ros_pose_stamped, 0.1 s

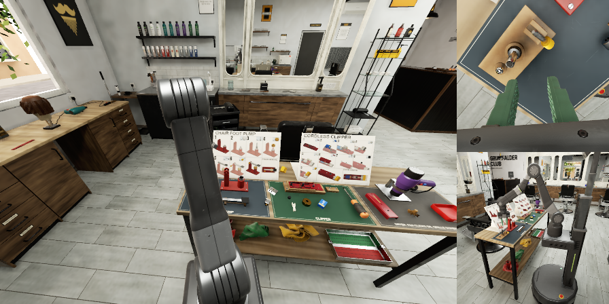R 545 84 982, 0 0 -100, -80 -60 0, 32. Base. Camera -80 -6 1551, 82 -7 -57, -8 -100 0
pose: {position: {x: 0.5446, y: 0.0840, z: 0.9817}, orientation: {x: 0.894, y: -0.448, z: -0.001, w: 0.001}}
gripper: {position: 0.0320}
base: {forward: 0.0000, left: 0.0000, turn_left: 0.000}

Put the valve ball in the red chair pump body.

pose: {position: {x: 0.5714, y: 0.1157, z: 0.9677}, orientation: {x: 0.880, y: -0.475, z: -0.001, w: 0.002}}
